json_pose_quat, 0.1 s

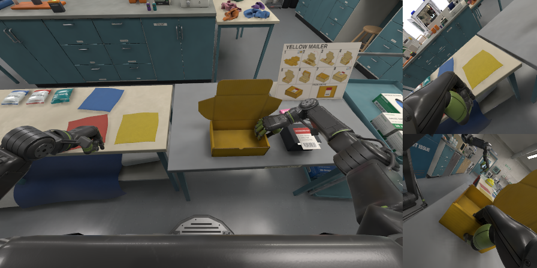R 501 -285 837, -4 28 -96, -11 95 28, 6, tips 15 36 123, 21 57 125, 4 56 124, -12 60 121, -28 58 109. L 387 378 939, 0 -1 -100, -100 0 0, 0, tips 21 -44 80, 17 -48 124, 6 -43 74, -10 -40 66, -22 -38 60. Base. Head 0 54. Camera 95 1 1429, 59 0 -81, 0 -100 0
{"right": {"position": [0.501, -0.285, 0.837], "rotation": [0.010, 0.059, -0.988, -0.140], "gripper": 0.006, "thumb": [0.015, 0.036, 0.123], "index": [0.021, 0.057, 0.125], "middle": [0.004, 0.056, 0.124], "ring": [-0.012, 0.060, 0.121], "little": [-0.028, 0.058, 0.109]}, "left": {"position": [0.387, 0.378, 0.939], "rotation": [0.003, 0.708, -0.706, 0.003], "gripper": 0.000, "thumb": [0.021, -0.044, 0.080], "index": [0.017, -0.048, 0.124], "middle": [0.006, -0.043, 0.074], "ring": [-0.010, -0.040, 0.066], "little": [-0.022, -0.038, 0.060]}, "base": [0.000, 0.000, 0.000], "head": [-0.001, 0.944]}

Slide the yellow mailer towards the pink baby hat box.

{"right": {"rotation": [0.010, 0.058, -0.988, -0.141], "gripper": 0.011, "thumb": [0.015, 0.033, 0.123], "index": [0.021, 0.061, 0.125], "middle": [0.004, 0.060, 0.124], "ring": [-0.012, 0.064, 0.121], "little": [-0.028, 0.061, 0.109]}, "left": {"thumb": [0.022, -0.045, 0.081], "middle": [0.006, -0.043, 0.075]}}
